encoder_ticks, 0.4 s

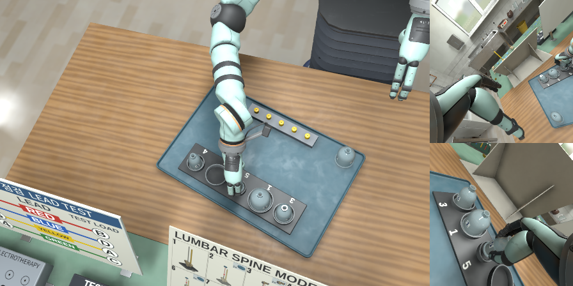R joints 50 36 -28 67 57 -70 39, 654 -261 62, 0 1 -100, 100 9 0, 23, tips 13 21 104, 20 57 105, 5 57 105. L joints 127 49 -86 100 116 -96 109, 495 24 415, 0 0 -100, -100 0 0, 81, tips 13 10 103, 18 -89 104, 3 -90 105. Torso joints 254. Camera 991 -110 1103, -37 -21 -90, -26 96 -11
2615,2455,1726,2815,2697,1247,2489,23,13,21,104,20,57,105,5,57,105,3491,2602,1071,3189,3373,961,3288,81,13,10,103,18,-89,104,3,-90,105,254

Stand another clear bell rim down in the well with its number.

2611,2451,1724,2805,2690,1263,2481,8,14,30,102,19,52,104,5,52,103,3491,2602,1071,3189,3372,961,3288,81,13,10,103,18,-89,104,3,-90,105,254
